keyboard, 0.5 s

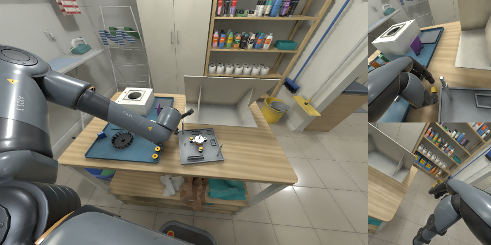R 488 140 133, 0 100 1, 25 -1 97, 96, tips 17 -13 122, 29 106 123, 6 107 125, -18 107 121. L -53 482 420, 24 97 9, 58 -7 -81, 13, tips 17 -26 124, 25 -66 125, 6 -44 75, -13 -40 67. Base. Head 15 45. Camera 511, 0 71 70, 100 0 0

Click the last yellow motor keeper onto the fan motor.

L> f14 x1
